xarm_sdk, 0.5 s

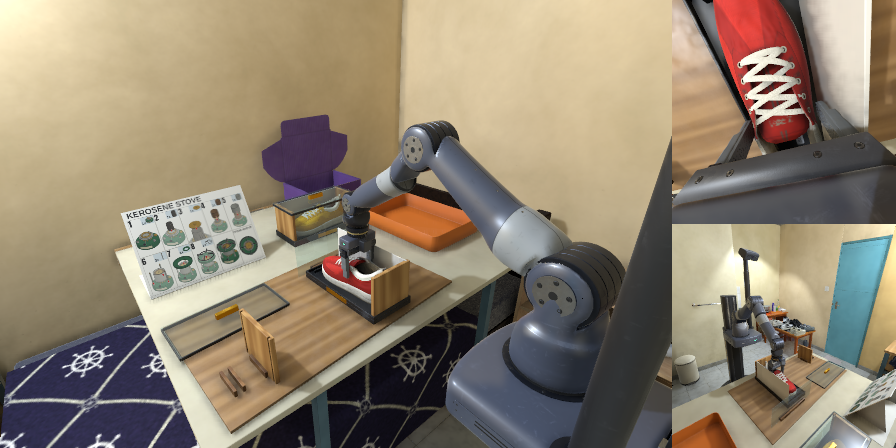R 653 -26 874, 0 0 -100, 6 -100 0, 89. Base. Camera -127 584 1480, 75 -51 -41, -58 -81 -4
arm.set_servo_cartesian([652.9, -25.7, 874.5, 179.9, -0.1, 3.5])
arm.set_gripper_position(686)
base.move(0.0, 0.0, 0.0)

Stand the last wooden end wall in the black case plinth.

arm.set_servo_cartesian([652.6, -25.8, 912.5, 180.0, -0.1, 3.5])
arm.set_gripper_position(689)
